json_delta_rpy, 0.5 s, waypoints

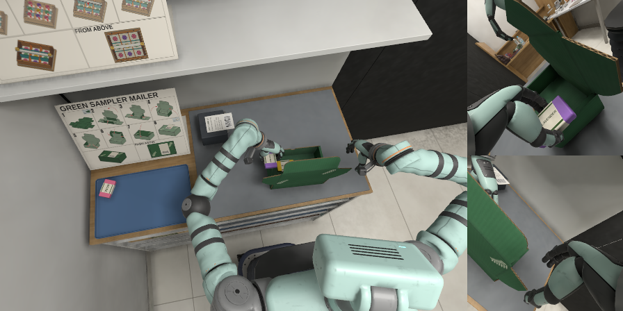R 409 -223 246, -14 1 -99, 99 -2 -14, 55, tips 13 6 105, 18 73 105, 3 73 105. L 507 20 126, -8 1 -100, 8 100 1, 40, tips 13 -12 105, 18 -65 105, 4 -66 105. Base. Camera 164 220 1060, 37 -7 -93, -18 -98 0

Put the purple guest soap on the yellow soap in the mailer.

{"right": {"position": {"x": 0.3, "y": -0.8, "z": -0.2}, "rotation": {"roll": 0.1, "pitch": 0.0, "yaw": 0.0}, "thumb": {"thumb_x": 0.1, "thumb_y": 0.1, "thumb_z": 0.0}, "index": {"index_x": 0.1, "index_y": 0.2, "index_z": 0.0}, "middle": {"middle_x": 0.1, "middle_y": 0.1, "middle_z": 0.0}}, "left": {"position": {"x": -6.0, "y": -79.2, "z": -52.6}, "rotation": {"roll": -0.3, "pitch": -0.3, "yaw": 0.7}, "grip": 0.32, "thumb": {"thumb_x": 1.1, "thumb_y": -13.1, "thumb_z": -1.6}, "index": {"index_x": -0.4, "index_y": 9.2, "index_z": -1.2}, "middle": {"middle_x": 0.0, "middle_y": 3.8, "middle_z": -0.7}}}
